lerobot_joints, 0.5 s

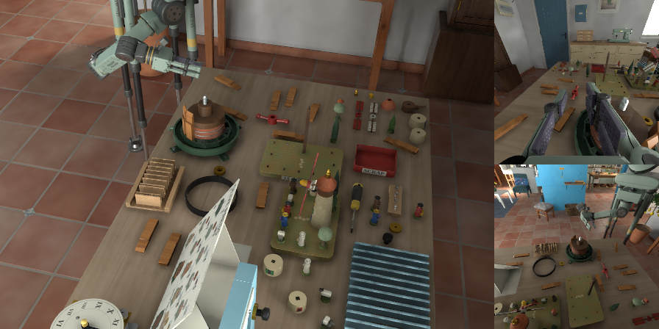R joints 84 62 -58 114 -61 68 -37, 698 -69 228, 48 84 -25, 87 -50 -1, 32. Torso joints 612. Base. Camera 2262 -659 1251, -67 34 -66, 44 90 2
{"j1.pos": 83.6, "j2.pos": 61.7, "j3.pos": -57.9, "j4.pos": 113.8, "j5.pos": -60.6, "j6.pos": 67.5, "j7.pos": -36.5, "grip.pos": 27, "t1.pos": 612.0, "forward.pos": 0.0, "left.pos": 0.0, "turn_left.pos": 0.0}

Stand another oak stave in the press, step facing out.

{"j1.pos": 83.6, "j2.pos": 61.7, "j3.pos": -57.9, "j4.pos": 113.8, "j5.pos": -60.5, "j6.pos": 67.5, "j7.pos": -36.5, "grip.pos": 27, "t1.pos": 612.0, "forward.pos": -5.8, "left.pos": 83.0, "turn_left.pos": -4.1}
